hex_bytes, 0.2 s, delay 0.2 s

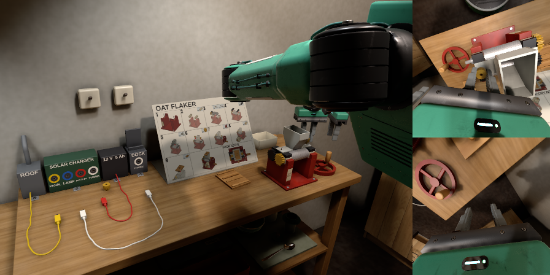R 583 492 1200, 0 100 1, 2 -1 100, 46. L 403 437 1030, 1 100 0, -100 1 -4, 22. Base. Camera 1447, 1 40 92, 100 -3 0

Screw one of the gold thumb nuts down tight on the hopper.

8008008008008008009598017FB8007FC80CD49DFF800800800
